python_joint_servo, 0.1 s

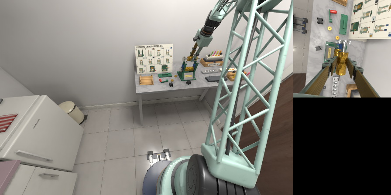R joints 23 45 78 9 44 -119, 953 -360 228, 26 0 -97, 97 0 26, 43. Torso joints 166. Base. Camera 58 200 741, 64 -8 -76, -12 -99 0
arm.servo_j([0.408, 0.783, 1.360, 0.152, 0.766, -2.079])
arm.gripper.move(0.043)
torso.move(0.166)
base.move(0.000, 0.000, 0.000)

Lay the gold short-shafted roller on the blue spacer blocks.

arm.servo_j([0.410, 0.778, 1.361, 0.157, 0.769, -2.083])
arm.gripper.move(0.033)
